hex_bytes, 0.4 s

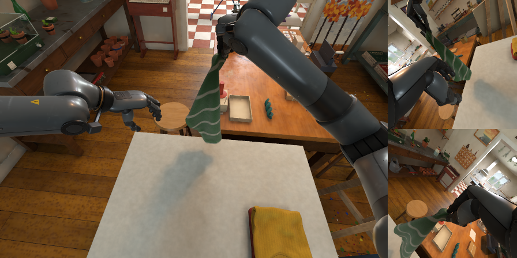R 88 282 523, -5 97 23, -25 -24 94, 0, tips 17 35 125, 24 52 125, 6 53 125, -13 48 121. L -145 421 358, 14 99 10, -80 17 -58, 50, tips 17 -13 124, 27 -80 124, 6 -80 124, -16 -80 121. Base. Head 0 52. Camera 1568, 0 79 62, 100 0 0

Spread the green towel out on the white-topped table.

800800800800800800FFF8008008008008008008008008008008008007FC8038088008008007A3800800800800800800800800800800800800800800803800800
